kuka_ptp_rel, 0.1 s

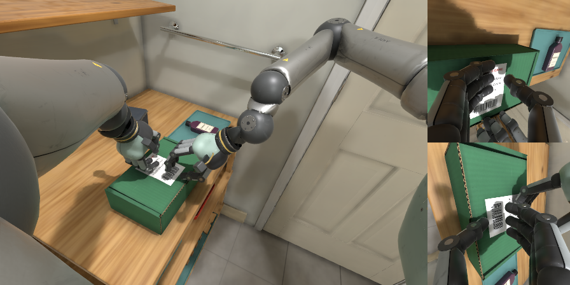R joints 94 54 -110 132 -44 -43 145, 533 -141 117, 64 24 -73, 75 3 67, 26, tips 0 -25 144, 23 19 147, 0 18 147, -23 19 147. L joints 101 -2 -123 64 -32 30 -94, 631 -147 108, 3 -49 -87, 4 -87 49, 14, tips 0 17 145, 23 -15 147, 0 -15 147, -23 -15 147. Torso joints 706. Base. Camera 327 171 522, 28 -72 -63, -88 -45 13

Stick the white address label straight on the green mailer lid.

R: PTP_REL {A1 0.04, A2 -0.04, A3 0.02, A4 0.06, A5 -0.13, A6 -0.01, A7 0.16}
R: GRIP(22.4)
R: SET_thumb({thumb_x 0.0, thumb_y 1.0, thumb_z 0.0})
L: PTP_REL {A1 -0.02, A2 -0.01, A3 -0.01, A4 -0.06, A5 0.01, A6 0.04, A7 -0.02}
L: GRIP(16.8)
L: SET_index({index_x 0.0, index_y -1.0, index_z 0.3})
